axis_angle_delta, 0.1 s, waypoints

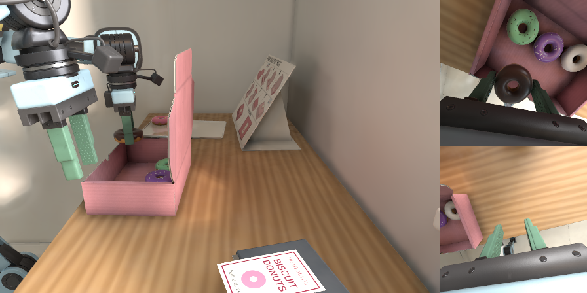R 529 -314 190, 14 -1 -99, -5 -100 0, 40. L 502 46 112, 4 0 -100, 20 -98 1, 64. Base. Camera 714 -726 368, 2 94 -35, 100 -2 0

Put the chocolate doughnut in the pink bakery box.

right position: 0.0 0.0 0.0; rotation: 0.05 1.00 -0.03 0.6
left position: 0.0 -4.2 -0.1; rotation: -0.62 -0.43 0.65 0.8; gripper: 6.3
base: 0.0 0.0 0.0
